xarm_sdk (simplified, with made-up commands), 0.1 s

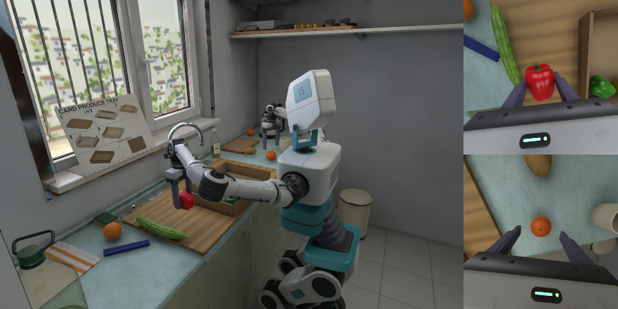R 456 -535 109, 0 0 -100, -38 -93 0, 104. L 475 349 134, 0 2 -100, -2 -100 -2, 67. Base. Camera -258 1123 761, 49 -79 -37, -86 -52 -3
right.set_servo_cartesian([455.8, -535.0, 109.1, -179.9, 0.2, -22.2])
right.set_gripper_position(692)
left.set_servo_cartesian([474.7, 348.6, 134.3, -179.0, 0.0, -1.2])
left.set_gripper_position(444)
base.move(0.0, 0.0, 0.0)

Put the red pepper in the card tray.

right.set_servo_cartesian([455.9, -535.0, 109.1, -179.8, 0.2, -22.2])
left.set_servo_cartesian([473.1, 284.5, 141.0, -179.2, 0.3, -1.2])
left.set_gripper_position(426)
